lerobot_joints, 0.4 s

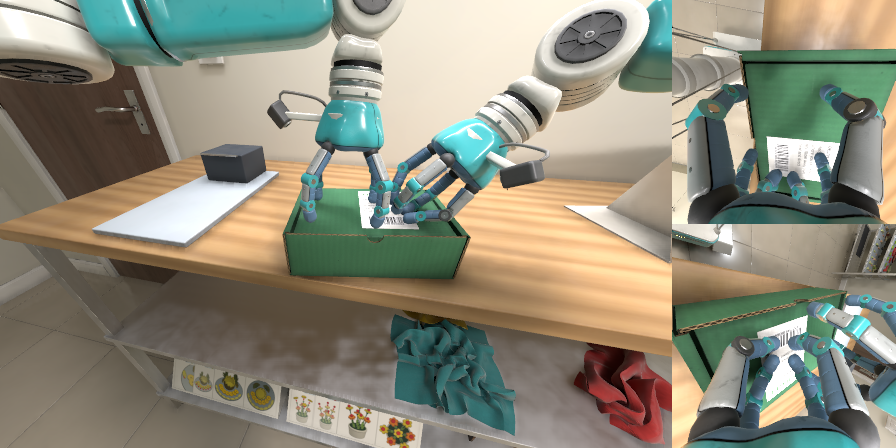R joints 75 42 -78 93 111 -47 -2, 453 -17 90, -9 65 -76, 60 64 48, 18, tips 0 -15 123, 16 0 123, 0 16 123, -16 0 123. L joints 75 26 -64 85 83 -100 -53, 439 66 92, -13 6 -99, 58 82 -3, 100, tips 0 57 123, 56 0 123, 0 -57 123, -65 0 122. Torso joints 477. Base. Head 12 32. Camera 163 18 233, 83 18 -53, 21 -98 0
{"right_j1.pos": 74.6, "right_j2.pos": 42.0, "right_j3.pos": -78.0, "right_j4.pos": 92.6, "right_j5.pos": 110.5, "right_j6.pos": -47.4, "right_j7.pos": -2.3, "right_grip.pos": 14, "right_thumb_x.pos": 0.0, "right_thumb_y.pos": -15.2, "right_thumb_z.pos": 123.2, "right_index_x.pos": 15.6, "right_index_y.pos": 0.0, "right_index_z.pos": 123.1, "right_middle_x.pos": 0.0, "right_middle_y.pos": 16.0, "right_middle_z.pos": 123.2, "right_ring_x.pos": -16.3, "right_ring_y.pos": 0.0, "right_ring_z.pos": 123.0, "left_j1.pos": 75.3, "left_j2.pos": 25.7, "left_j3.pos": -64.3, "left_j4.pos": 85.3, "left_j5.pos": 83.3, "left_j6.pos": -100.0, "left_j7.pos": -53.2, "left_grip.pos": 79, "left_thumb_x.pos": 0.0, "left_thumb_y.pos": 56.6, "left_thumb_z.pos": 123.3, "left_index_x.pos": 56.3, "left_index_y.pos": 0.0, "left_index_z.pos": 123.2, "left_middle_x.pos": 0.0, "left_middle_y.pos": -56.8, "left_middle_z.pos": 123.1, "left_ring_x.pos": -65.1, "left_ring_y.pos": 0.0, "left_ring_z.pos": 122.1, "t1.pos": 477.0, "forward.pos": 0.0, "left.pos": 0.0, "turn_left.pos": 0.0, "pan.pos": 11.9, "tilt.pos": 31.7}

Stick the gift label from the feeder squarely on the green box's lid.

{"right_j1.pos": 74.1, "right_j2.pos": 41.5, "right_j3.pos": -78.4, "right_j4.pos": 91.8, "right_j5.pos": 110.2, "right_j6.pos": -47.1, "right_j7.pos": -3.0, "right_grip.pos": 21, "right_thumb_x.pos": 0.0, "right_thumb_y.pos": -23.5, "right_thumb_z.pos": 126.2, "right_index_x.pos": 15.5, "right_index_y.pos": 0.0, "right_index_z.pos": 123.2, "right_middle_x.pos": 0.0, "right_middle_y.pos": 16.1, "right_middle_z.pos": 123.0, "right_ring_x.pos": -20.7, "right_ring_y.pos": 0.0, "right_ring_z.pos": 125.1, "left_j1.pos": 74.8, "left_j2.pos": 26.6, "left_j3.pos": -66.5, "left_j4.pos": 92.5, "left_j5.pos": 85.4, "left_j6.pos": -99.3, "left_j7.pos": -46.7, "left_grip.pos": 79, "left_thumb_x.pos": 0.0, "left_thumb_y.pos": 56.4, "left_thumb_z.pos": 123.1, "left_index_x.pos": 56.6, "left_index_y.pos": 0.0, "left_index_z.pos": 123.2, "left_middle_x.pos": 0.0, "left_middle_y.pos": -56.9, "left_middle_z.pos": 123.1, "left_ring_x.pos": -53.1, "left_ring_y.pos": 0.0, "left_ring_z.pos": 123.9, "t1.pos": 477.4, "forward.pos": -0.1, "left.pos": 0.0, "turn_left.pos": 0.0, "pan.pos": 11.9, "tilt.pos": 31.7}
